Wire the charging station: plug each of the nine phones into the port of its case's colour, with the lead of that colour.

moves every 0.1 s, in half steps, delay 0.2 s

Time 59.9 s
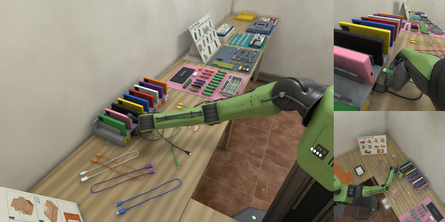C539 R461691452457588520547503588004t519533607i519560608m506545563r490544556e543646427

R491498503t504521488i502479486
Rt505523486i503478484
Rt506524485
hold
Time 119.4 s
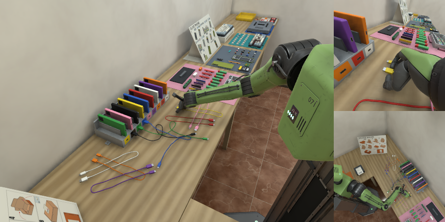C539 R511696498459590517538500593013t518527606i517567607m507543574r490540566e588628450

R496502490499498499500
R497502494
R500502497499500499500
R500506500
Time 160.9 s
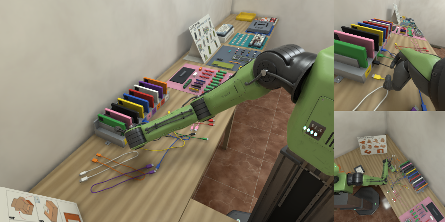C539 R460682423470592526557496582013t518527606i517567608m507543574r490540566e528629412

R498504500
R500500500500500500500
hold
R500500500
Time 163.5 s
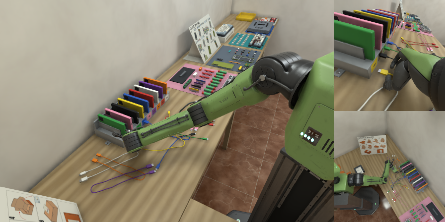C539 R454693426466592519548500588013t518527606i517567608m507543574r490540566e528634412

R494512501497498497500
R498510500
R497506497498500498500
R494504493498500498500
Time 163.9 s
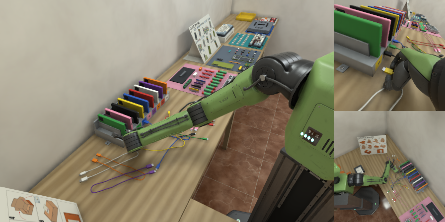C539 R453696427466593516544501590013t518527606i517567608m507543574r490540566e527634411

R493502489497500497500
R493500489i500499500
hold
hold
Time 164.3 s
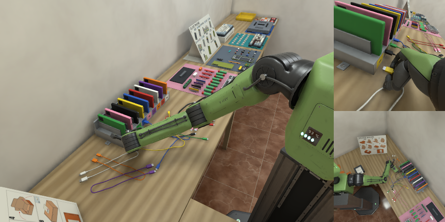C539 R452697425468594514544501590013t518527606i517567608m507543574r490540566e526634409

R500504500500500498500
R500508500
R500508498
Ri500501500
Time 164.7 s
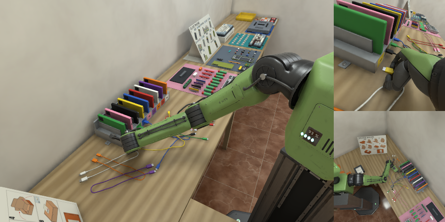C539 R451697425469594514544501590012t518527606i517566607m507543574r490540566e525634409

hold
Ri500500501
Rt500503500i500497501
Rt500504501i500496501
Ri500496501
R500508500t499503500i500496501
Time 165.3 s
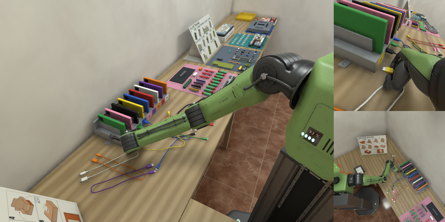C539 R451697425469594514544501590011t518529606i518566607m507543574r490540566e525634409

R500508500500500498500i500496501
Rt499502500i500496501
Rt499503500
Rt500503498i501496498
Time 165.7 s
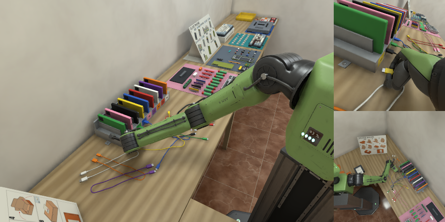C539 R451697425469594514544501590006t518532606i518562608m507543574r490540566e525634408

Rt501512494i502488494m500500498r500500498
R502506500t502519488i504481488m500500497r500500497
R502502500500500502500m500500497
R502496500501500504500t502518491i504483491m500500497r500500497
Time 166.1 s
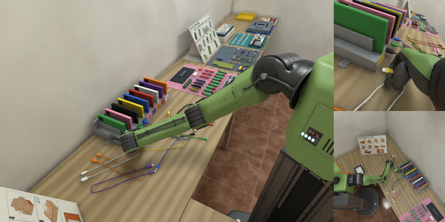C539 R451697425469594514544501590002t518534605i518559606m507543572r490540564e525634408

R500490500t502516492i503484492m500500497r500500497
R500480500503500505500t501512494i502488494m500500497
R500470500504500507500t501508496i502492496m500500497r500500497
R500464500504502509500t500504498i501495498m500500497
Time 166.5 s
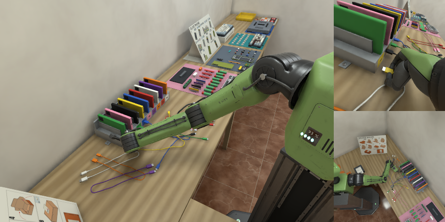C539 R451695425466593515544501590002t518534606i518559607m507543568r490540560e526634410

R500466500504502507500t500503498i501496498m500500497r500501497
R502480500503502505500m500500497
R500492500i500496498m500501498
Rt500503499r500501499
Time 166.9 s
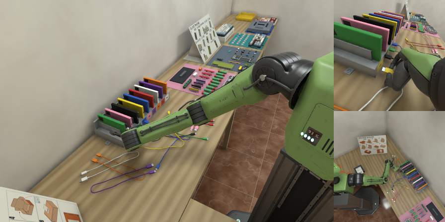C539 R451689425462591518545501589003t518533606i518560608m507543564r490541557e527633413

Rr499502499
R502496500i501495498r499501500
R511482495504502499500t500507497i501492497
R523468493505506497500t501508496i502492496
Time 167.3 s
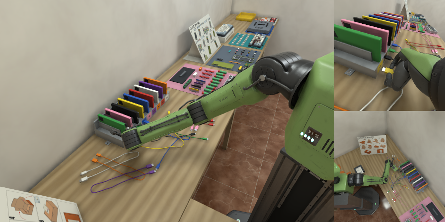C539 R451689425462591518545501589004t518533606i518560608m507544564r490543556e527633413

R539478489507510494500t501509496i502491496r500501499
R548500487504510491500t501510496i502490495m500501499
R544520488502512489500t501511495i502489494
R529528493500514490500t501509496i501491495
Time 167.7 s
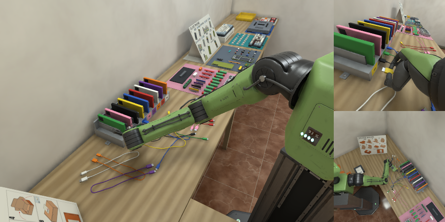C539 R460686423468592524551495586003t518533606i519559608m507545563r489543556e530633415

R513520495499510494500
R503508497
hold
R500500500
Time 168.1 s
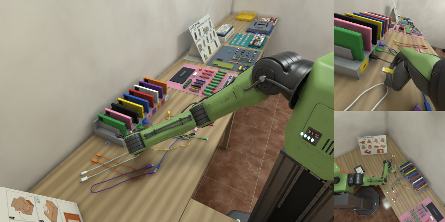C539 R462689422472593525555494583004t518533606i518559608m507545563r489543556e530635412

hold
hold
R489504507500500498500
R478506513497500495500
R469508517497500495500
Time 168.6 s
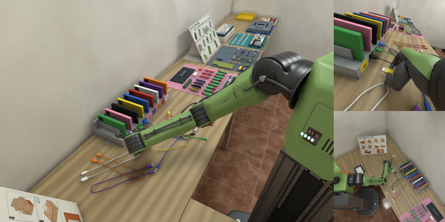C539 R462689422472593525555494583004t518533606i518559608m507545563r489543556e529635412

R467508518497500495500
R469506517497500495500
R473502516497500497500
R476500514498500498500
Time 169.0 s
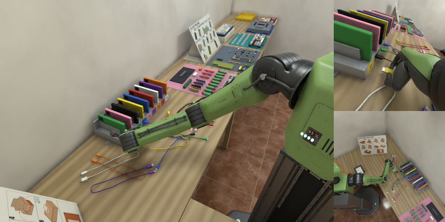C539 R456691426477595522555494583004t518533606i518559608m507545563r489543556e523633408

R480500511498500498500
R485500507498500498500
R489500507
R491500506
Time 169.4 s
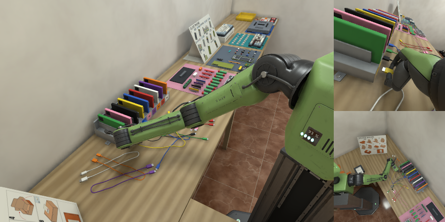C539 R451692429478596520555495583004t518533606i518559608m507545563r489543556e519630406

R493500504
R494500501500500500500
R496498501
R496498501500500500500t501510496i502489494
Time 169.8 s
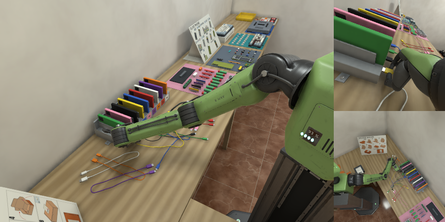C539 R450692430478596519555496583004t518533606i518559608m507545563r489543556e518630406

Rt501512495i502488493
R496500501t502514494i503486492
R496500501t502516492i503485490
Rt503517491i504483489
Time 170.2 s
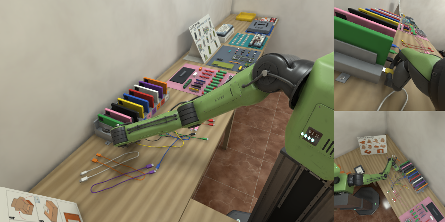C539 R450691430478596519555496583003t517534606i518559608m507545563r489543556e517629406

Rt503518490i504482488
hold
hold
Rt504522487i505479485
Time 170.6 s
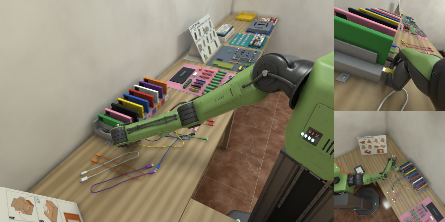C539 R450692430478596519555496583003t517534606i518559608m507545563r489543556e517629406

R495498503500502500500t504523486i505478484
R493498504
R491498504498504500500
R489498505
R485498507498502500500
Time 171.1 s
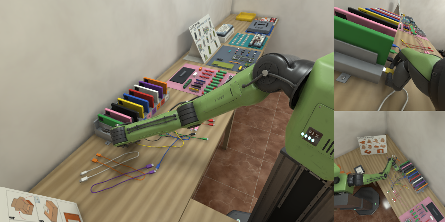C539 R450692430479596519556496583002t516534606i518559608m507545563r489543556e516629405

R483498508498502500500
R481498508498502502500
R482498510498502502500
R480498511
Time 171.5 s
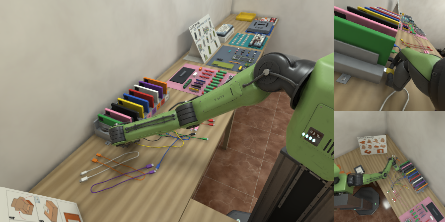C539 R449692430479596518558497581002t514535606i518559608m507545563r489543556e514628404

R478496511498500500500
R480496511498500500500
R480496511
R478496511498500502500
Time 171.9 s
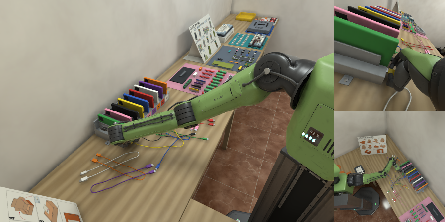C539 R448692431479596517559498581002t512535605i518559607m507545563r489543556e513627403

R476496514498498502500
R477498509496498501500
hold
R483496506
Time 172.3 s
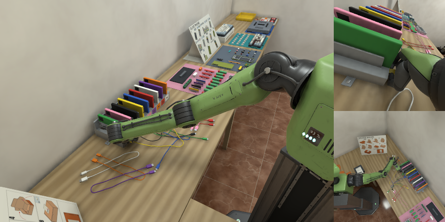C539 R446692432478596516559499581001t511536604i518559607m507545563r489543556e511626402

hold
hold
R493498504500500500500t505511495i503488494
R498498500502500500500t499500500i500499500
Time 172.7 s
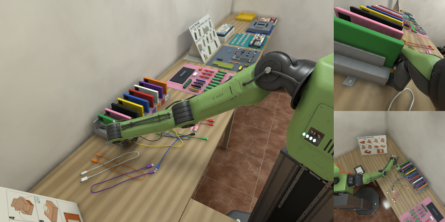C539 R446692432479596516559500581001t512536605i518559607m507545563r489543556e511626402

R500498500t499499500i499501500
Rt499497500i498502499
R502496500502500498500t500496500i499502499
R505492497t502493500i499505499m500499503r500499502
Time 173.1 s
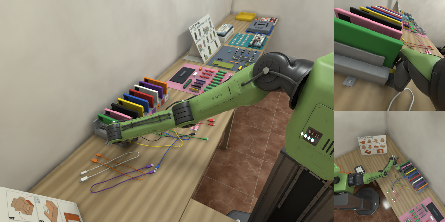C539 R446692432479596517559499580004t511535605i518562608m507545563r489543556e512626403

R512482491506500499500t504494501i499505500m500499506r500499505
R522472489508498498500t504497501i499503500
R528462488512488497500t504499501m500500506r500499505
R534458488511474495500m499500505r501499505
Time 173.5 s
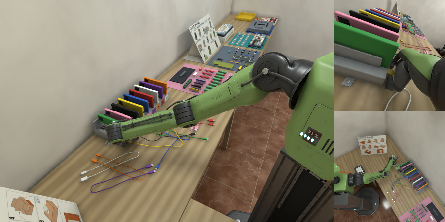C539 R449687430480596521558495581013t515528606i517567607m507544568r489542560e515628405

R539460489513460495500m499499505r501499504
R541466491513450495500r500499503
R539472491511446495500
R535478490511446493500r500499501
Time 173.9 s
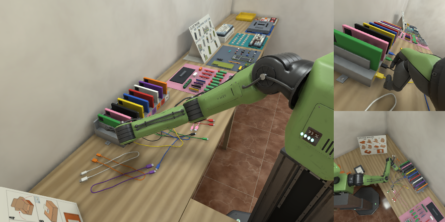C539 R456680428477594523536486592012t517527606i517567607m506543574r490541565e527630417

R533482491510446492500
R531486491510446492500
R531490491510446490500
R531492491511446487500
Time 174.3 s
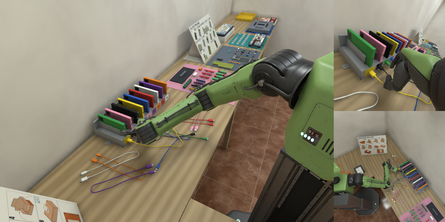C539 R464676426473594520493477597012t517527606i517567607m506543574r490540566e538624431

R529494491511448485500
R528496490513448485500
R528500490513450483500
R528504490514450478500
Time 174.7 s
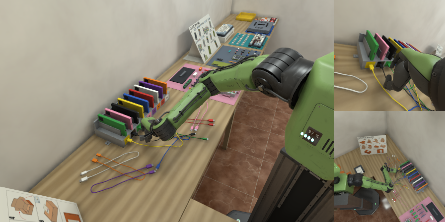C539 R469674425475595519459472587012t517527606i517567607m506543574r490540566e542613443

R528506490514450478500
R528508490513452477500
R526510490513458477500
R524512490512464479500
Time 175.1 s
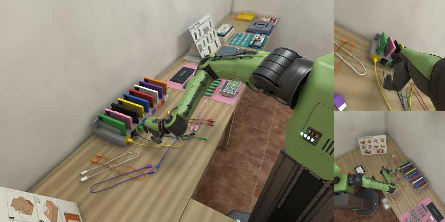C539 R475675423482596521428473563012t517527606i517567607m506543574r490540566e540598449

R521512491509470484500
R517510494505478487500
R512506497503488493500
hold
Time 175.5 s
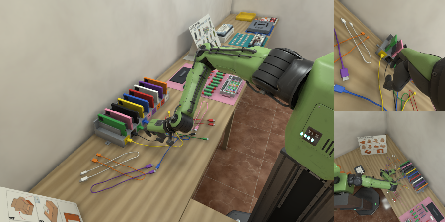C539 R480677422489596524413480544012t517527606i517567607m506543574r490540566e537591450

hold
hold
hold
R500490500e502494500
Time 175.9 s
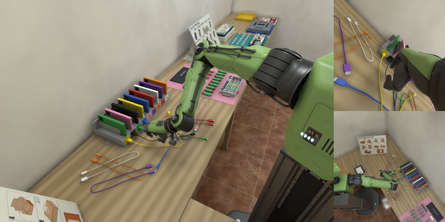C539 R480678422490597524412480542012t517527606i517567607m506543574r490540566e536590450

R500474500e502478500
R500456498e496456499
R500448500e491444498
R500448500e496448499
R500460500e508464500
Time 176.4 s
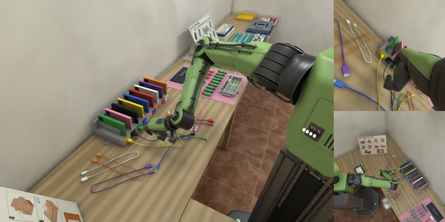C539 R480670421490597524412480542012t517527606i517567607m506543574r490540566e535582450

R500476500e511482502
hold
R500500500
hold
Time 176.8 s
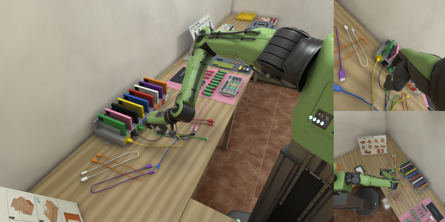C539 R480664422490597524412480543012t517527606i517567607m506543574r490540566e536577450

hold
hold
B500500496
B500500484
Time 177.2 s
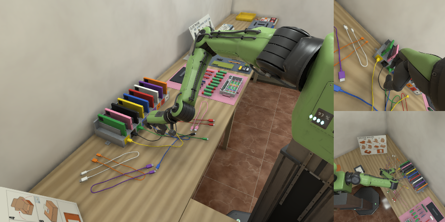C539 R480665422490597524412480543012t517527606i517567607m506543574r490540566e536577450

B500500467
R502500501 B500500451
R503500503 B500500439
B500500431
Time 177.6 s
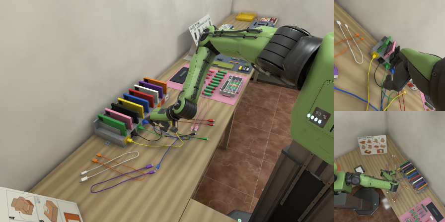C539 R487665431492597525415480550012t517527606i517567607m506543574r490540566e545577456

B500500426
R502498499 B500500425
B500500430
B500500437
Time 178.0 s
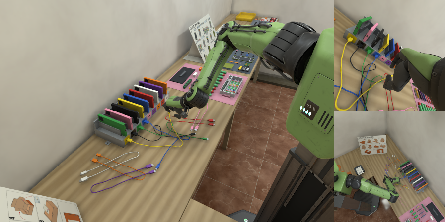C539 R507665454497597526427480566012t517527606i517567607m506543574r490540566e568576466

B500500448
R497500499 B500500462
B500500479
R496500498
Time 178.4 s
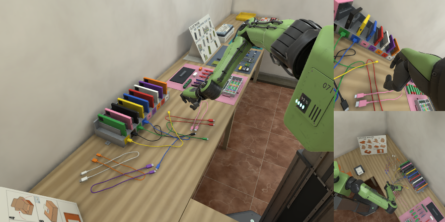C539 R525665469501597526438480576012t517527606i517567607m506543574r490540566e586576471

hold
R497500497
hold
hold
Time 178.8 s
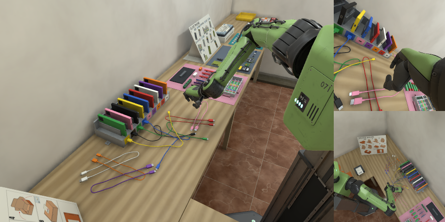C539 R525665469502597526439480577012t517527606i517567607m506543574r490540566e588577471

hold
R505516496495492497500
R509532492488484494500
R517548489481476489500
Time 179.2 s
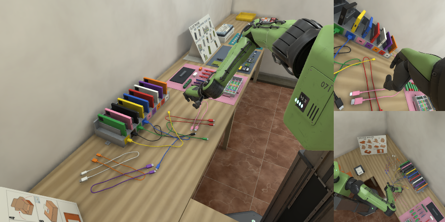C539 R526666469502597525438482576012t517527606i517567607m506543574r490540566e589577471

R520558487476470489500
R522562485470466488500
R520558487467464491500
R512548490463466496500
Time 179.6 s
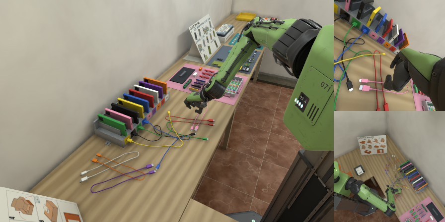C539 R530679465507600506421501561012t517527606i517567607m506543574r490540566e589575471

R508536494462470500500
R506522498458474503500
R509512498460478504500
R512508498463488509500
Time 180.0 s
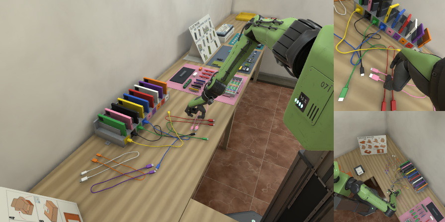C539 R532685464508598484411514543012t517527606i517567607m506543574r490540566e589573471

R515510496469500512500
R515514496477508513500
R513516494486512511500
R506512495
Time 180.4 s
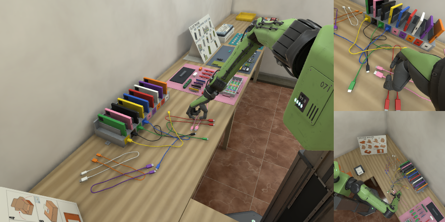C539 R534687463502593463409516537012t517527606i517567607m506543574r490540566e595578470

hold
hold
hold
hold
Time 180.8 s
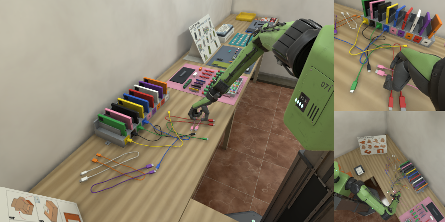C539 R535689462498592461409515540012t517527606i517567607m506543574r490540566e599581468

R501506494496498508500
R498514488494496518500
R498522481495494522500
R497522477495494522500
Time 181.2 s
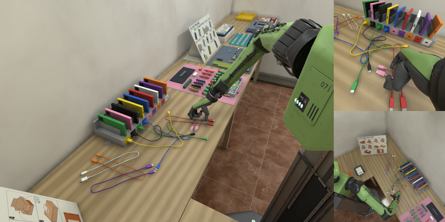C539 R535690461493591458408511538012t517527606i517567607m506543574r490540566e602585466

R497522480498500517500
R495520484502504509500
R495516491503506503500
R499510496503506500500
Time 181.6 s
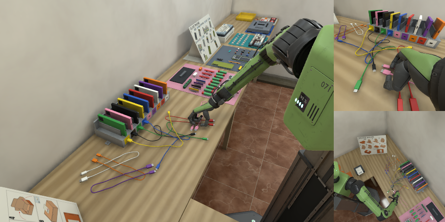C539 R534694457483589457407500537012t517527606i517567607m506543574r490540566e607595460

R504506499502502499500
R507502497
R509502495498498501500
R511504494i500499501
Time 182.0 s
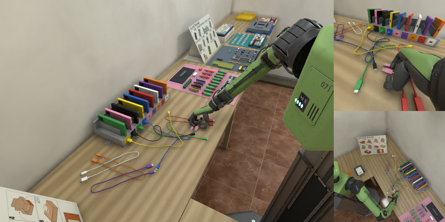C539 R534696456482589458408500539012t517527606i517567607m506543574r490540566e608597459

R512504496
R512504496499500498500
R507502497i500500501
R505502496
